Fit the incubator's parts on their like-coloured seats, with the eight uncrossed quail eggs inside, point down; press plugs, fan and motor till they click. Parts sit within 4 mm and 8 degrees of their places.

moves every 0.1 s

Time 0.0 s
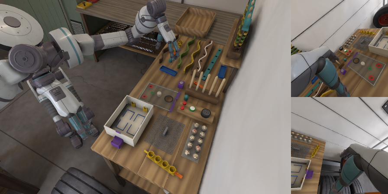C551 R437636333500600500565500424119t521486652i530630654m506630655e320614302 L530660464500600500436500577119t521514652i530370654m506370654e472686551

hold
R500501500 L500501500
Re499498500 Le499500500
Re498496500 Le497498501
R500500500e498493500 Le496497501
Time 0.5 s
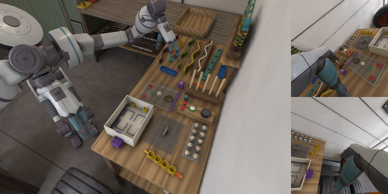C551 R437636333500600500565500424119t521486652i530630654m506630655e320613302 L530660464500600499436500577119t521514652i530370654m506370654e472686551

R500501500e497492499 Le494497501
Re497490499 Le494496501
Re496489499 Le493496502
Re497490499 Le493496501
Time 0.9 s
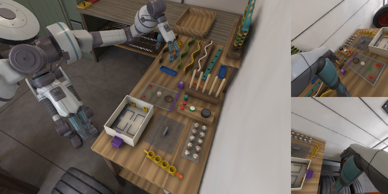C551 R437636333500600500565500424119t521486652i530630654m506630655e319609301 L530660464500600500436500577119t521514652i530370654m506370654e470684552

Re497489500 Le493496501
Re497489500 Le493495501
R500500500e497490500 L500500500e494496501
Re498491500 Le495496500
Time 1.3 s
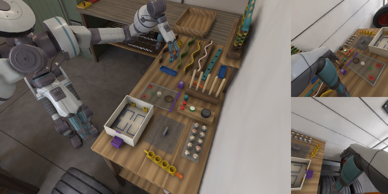C551 R437636333500600500565500424119t521486652i530630654m506630655e318604301 L530660464500600500436500577119t521514652i530370654m506370654e467682552

Re498494500 Le496497500
R500499500e499495500 L500499500e497498500
Le498499501
hold
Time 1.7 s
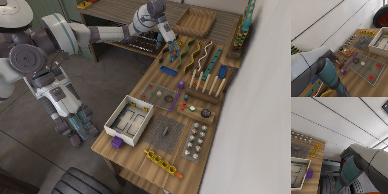C551 R437636333500600500564500424119t521486652i530630654m506630655e317602301 L530660464500600500436500577119t521514652i530370654m506370654e466681552

L500500500
hold
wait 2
B501503505
B503509513
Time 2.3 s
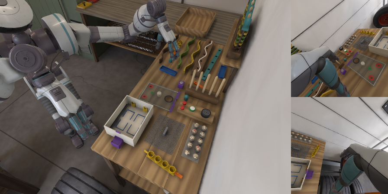C551 R437636333500600500565500424119t521486652i530630654m506630655e318602301 L530660464500600500436500577119t521513652i530370654m506370654e466681553

B505516524
B507522534
B509528543
B511533549
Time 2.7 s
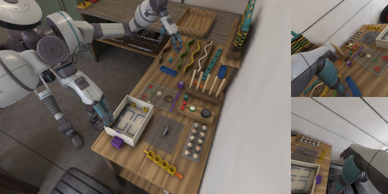C551 R456636347500600501571500430119t521486652i530630654m506630655e340602305 L537660486500600500429500570119t521514652i530370654m506370654e465681569

B511536554
B511537556
B511537557
B511535554
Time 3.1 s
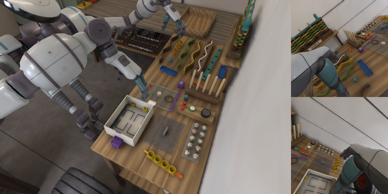C551 R488636376500600500581500442119t521486652i530630654m506630655e380602316 L545660526500600499419500558119t521514652i530370654m506370654e461681596

B510532550
B509529544
B507524536
B506517527
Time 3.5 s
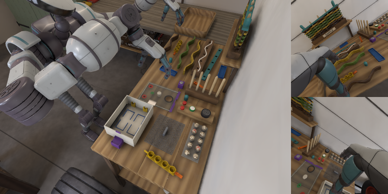C551 R510636403500600500588500453119t521486652i530630654m506630655e410602330 L547660560500600499412500547119t521514652i530370654m506370654e455681618

B504510516
hold
hold
hold
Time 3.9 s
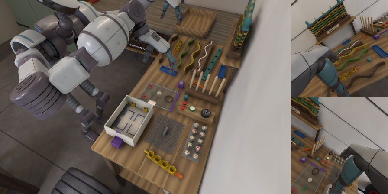C551 R514636409500600500590500455119t521486652i530630654m506630655e417602333 L547660567500600499411500545119t521514652i530370654m506370654e453681622

hold
hold
hold
hold
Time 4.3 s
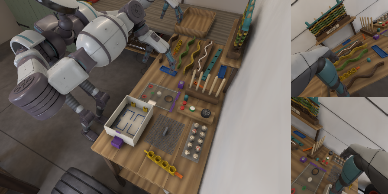C551 R514636409500600500590500455119t521486652i530630654m506630655e417602333 L547660567500600499411500545119t521514652i530370654m506370654e453681622

hold
hold
Li499500500m500503500
Li497500500m500524497
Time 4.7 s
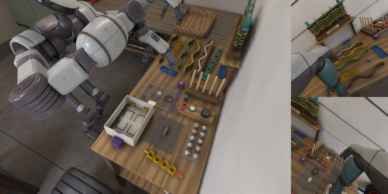C551 R514636409500600500590500455119t521486652i530630654m506630655e417602333 L547660567500600500411500545119t521514652i530370654m506370654e453681622

Li494500500m501558479
Li493500499m502568450
Lm502547445
Lm502518461
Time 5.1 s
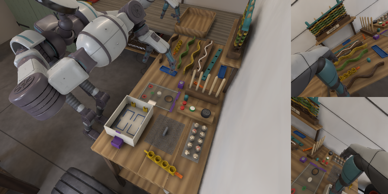C551 R514636409500600500590500455119t521486652i530630654m506630655e417602333 L547660567500600500411500545086t521514652i523374654m507442609e453681622

hold
Lm500501495
Li499501500
R497500492 L507497497t500496501i499504500m500500499
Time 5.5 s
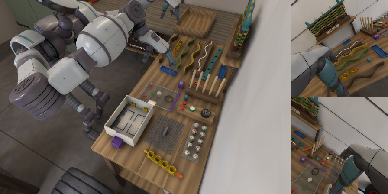C551 R514636409500600500590500455119t521486652i530630654m506630655e417602333 L547660567500600499411500545083t521514652i522375654m508446593e453681622

R494500480 L516493493500500499500t500493501i500507500
R489500465 L528494486499500498500t500490501i500507499
R485501453 L538500480499500498500t500490501i500507499
R483501446 L542511476499500497500t500489500i500507499
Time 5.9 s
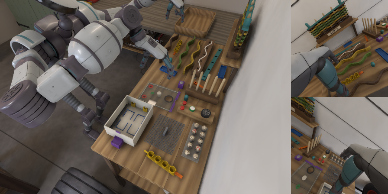C551 R510636397500600500590500456119t521486652i530630654m506630655e407606326 L557658562501600499411501545067t522503653i521386655m508445593e458671624

R482502445e456512476 L542521476498500496500t500489500i500508500
R481503446e456511479 L540529475t500489500i500510500
R481502447e456512481 L537531473498500497500t500490500i500511500
R484501458 L528524477t500489500i500505500
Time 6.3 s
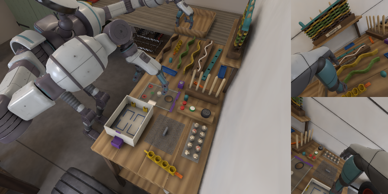C551 R502637374500600500590500456119t521486652i530630654m506630655e389611317 L574668551504600498411505545048t522490653i521398655m508445593e462657625

R490501472 L517515484t500491500i500505500
R494501484 L511508489499500498500t500497500i500506500
R496501488 L510508492t500502500i500501500e501482501
R496500488 L509507495t499500500i500501500e499465502
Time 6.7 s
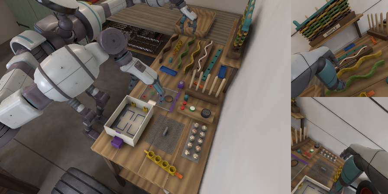C551 R499637365500600500590500456119t521486652i530630654m506630655e382613314 L580673546506600497411506545039t522484653i522404655m508445593e463644625

R495500487 L509506493499500499500t500495499i501506499e499443500
R494501486 L509506490t501480497i502520497m500500497e503440495
R494501486 L510508486t500499500i499499500m500501500e507452491
R494500481 L514508483t500503501i499493501m500500501e512457486
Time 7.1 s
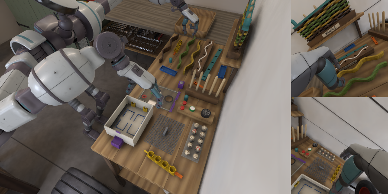C551 R496637360500600500590500455119t521486652i530630654m506630655e377615313 L583675543506600497411507545022t522472652i523415653m509446591e464623624

R492502475 L517512482499500499500e517461481
R490502470 L520514480
R488502466 L521514478499500499500
R485503460 L525516474499500499500
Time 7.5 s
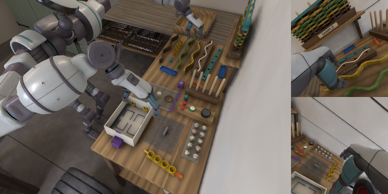C551 R492638348500600500590500456119t521486652i530630654m506630655e369618311 L591681535507600496411508545035t522480654i522404655m508445593e473608614

R483504455500500501500 L529518470
R482504451e467508496 L532520465
R481504448e467508497 L534522463499500498500
R480505446e468509498 L534522462
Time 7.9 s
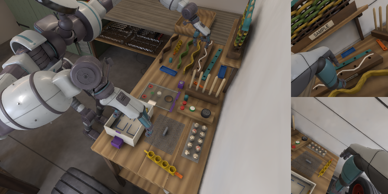C551 R485639329499600500590501456119t521486652i530630654m506630655e356621310 L604689522508600496411509545035t522480654i522404655m508445593e488600597

R480507446e471509499 L534521463
R480509447 L535521462
R481510448 L536520462
R482514451 L535520462499500498500
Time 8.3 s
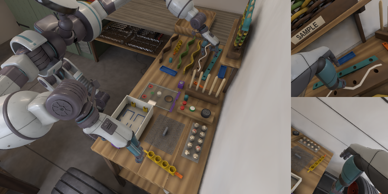C551 R477643307499600500590501456119t521486652i530630654m506630655e345626310 L618697506508600495411509545035t522480654i522404655m508445593e502603577

R485517457 L535519463
R489517471 L533518466
R494515484 L529516470
R498510493 L522511478
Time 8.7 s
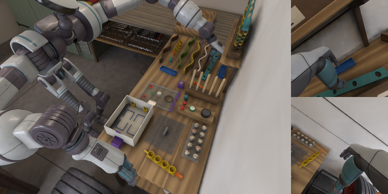C551 R472650293499600500590501456119t521486652i530630654m506630655e339629310 L631705491509599495411510545035t522480654i522404655m508445593e512612560

R499506498 L515506486
L509502493
L505501497
hold
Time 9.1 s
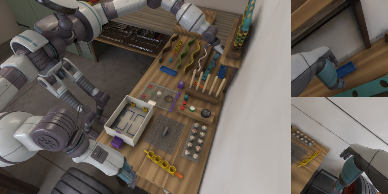C551 R471651293499600500590501456119t521486652i530630654m506630655e338630310 L635707487510599495411511545035t522480654i522404655m508445593e515616555

L501499499
hold
hold
hold
L506504497500500499500
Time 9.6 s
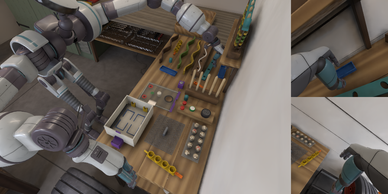C551 R471651293499600500590501455119t521486652i530630654m506630655e338630310 L635707487510599495411511545035t522480654i522404655m508445593e515616554

L511509494
L511514493500500499500
L508515496
L504513499
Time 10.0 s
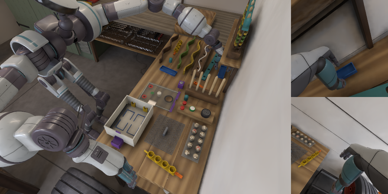C551 R472651293499600500590501455119t521486652i530630654m506630655e338630310 L639711484511599495411512545035t522480654i522404655m508445593e517621550

L501510500
hold
L500502500
hold
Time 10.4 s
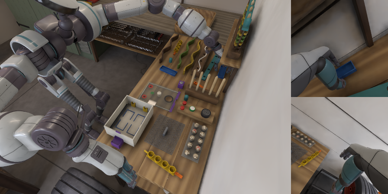C551 R471651293499600500590501455119t521486652i530630654m506630655e338630310 L640714484512599495411513545035t522480654i522404655m508445593e517623549

Lt500496500i500502500
Lt500493500i500505500
Lt500489500i501508500
Lt500495500i501510500
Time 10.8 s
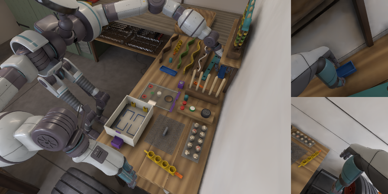C551 R471651293499600500590501455119t521486652i530630654m506630655e338630310 L640714484512599495411513545024t522472654i522409655m509445593e517623549

Lt500496500i501505500
Lt500498499i500502499
Lt500493498i500505499m500500497
Lt501489497i501509498m500501496
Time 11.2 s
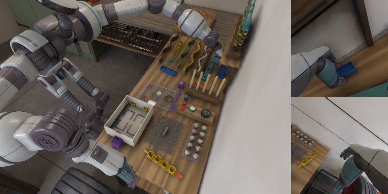C551 R471651293499600500590501455119t521486652i530630654m506630655e338630310 L640714484512599495411513545023t522471653i522411655m509445591e517623549

L500499500t500489498i501511498
L497493501t501489498i502512498m500500496
L494488503m500500496
L493486503m500500496
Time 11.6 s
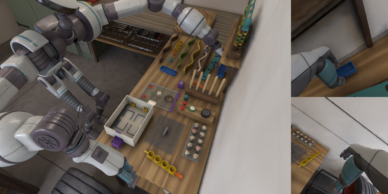C551 R472651293499600500590501455119t521486652i530630654m506630655e338630310 L638711485512599495411513545021t522471653i523412655m509446586e517620551

L495490503i501511498m500500496
L497494502
L499497501m500500496
L499498500
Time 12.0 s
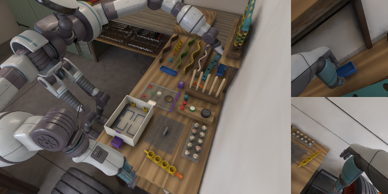C551 R471651293499600500590501455119t521486652i530630654m506630655e338630310 L637709486512599495411513545022t522471653i522412654m509446582e516618553

Lm500500497
hold
Lm500499498
hold
hold
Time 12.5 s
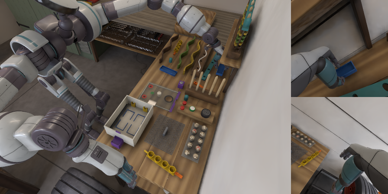C551 R471651293499600500590501455119t521486652i530630654m506630655e338630310 L637709486512599495411513545022t522471653i522412654m509445579e515617553

L491494503e496485504
L480488506e491472511
R499500500 L468479510e484460520
L459476512501500500500e480456523
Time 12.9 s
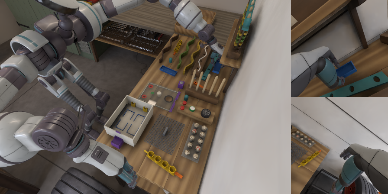C551 R472651293499600500590501455119t521486652i530630654m506630655e338630310 L628703488512599494412513545022t522471653i522412654m509445579e512608557

L455473513e475451523
L453474513e473454523
L452474513e471466533
L451476513e470476538
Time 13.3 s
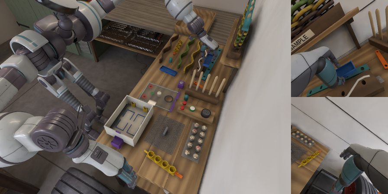C551 R471651293499600500590501455119t521486652i530630654m506630655e338630310 L609693493513599495412514545022t522471653i522412654m509445579e501589567

L451477513e470481538
L451478512
L450478510
L449481510501499501500
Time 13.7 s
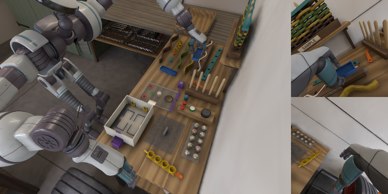C551 R471651293499600500590501455119t521486652i530630654m506630655e338630310 L588684498513599495412514545022t522471653i522412654m509445579e488582583

L448483510
L447486509
L447487509
L447489508e468503532
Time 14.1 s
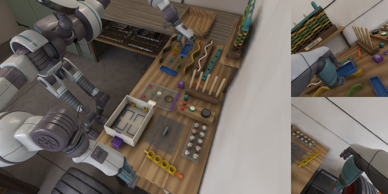C551 R471651293499600500590501455119t521486652i530630654m506630655e338630310 L567678502513599495411514544022t522471653i522412654m509445579e475583600

L446492507e469504529
L447495506e470506528
L452499504e475508524
L459504502e482508517
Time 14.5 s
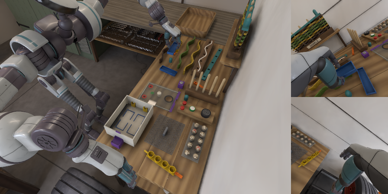C551 R471651293499600500590501455119t521486652i530630654m506630655e338630310 L546677504513599495411514544022t522471653i522412654m509445579e463587612

L471508500e490506510
L482508499e497505505
L492507499e501503501
L497504499e501501500
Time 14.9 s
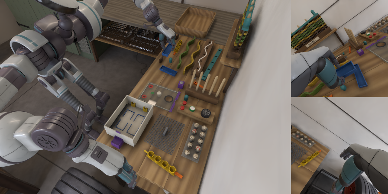C551 R471651293499600500590501455119t521486652i530630654m506630655e338629310 L539680504512599495411513544022t522471653i522412654m509445579e461590615

Le501500499
hold
L500500500
hold
hold
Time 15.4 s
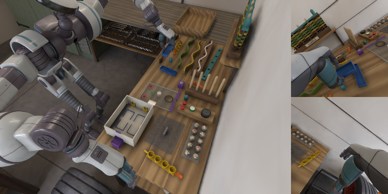C551 R471651293499600500590501455119t521486652i530630654m506630655e338630310 L539680503512599495411513544022t522471653i522412654m509445579e461590615

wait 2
L500500501500499500500
L500500502
L501500504500498500500
L501499505500498500500e497505505
